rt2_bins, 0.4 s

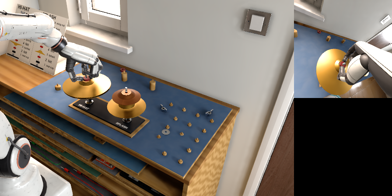R 503 105 142, 2 -1 -100, 83 -56 3, 9, tips 25 45 154, 25 87 156, 9 64 91, -14 60 82, -31 59 74. Base. Camera -180 -644 752, 68 45 -58, 56 -83 2

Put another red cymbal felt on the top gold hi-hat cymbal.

0 128 128 129 127 128 128 240 128 126 129 127 130 129 128 128 128 128 128 128 128 128 128 128 128 128
